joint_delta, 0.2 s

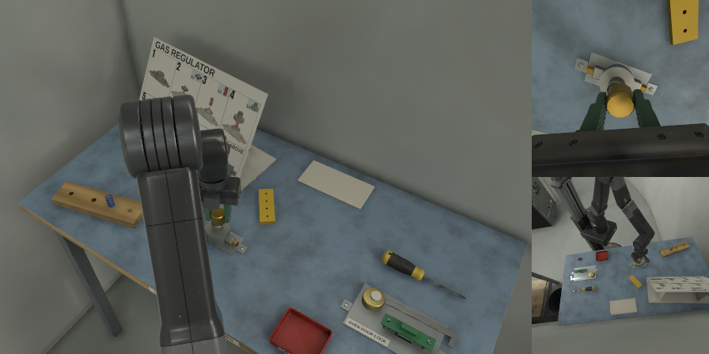R joints 15 43 86 0 51 -162, 529 -191 91, -1 0 -100, -53 -85 0, 35. Torso joints 492. Base. Camera -174 10 1010, 62 -29 -73, -42 -91 0

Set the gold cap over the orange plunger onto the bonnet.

R495504494500502505465 B500500500
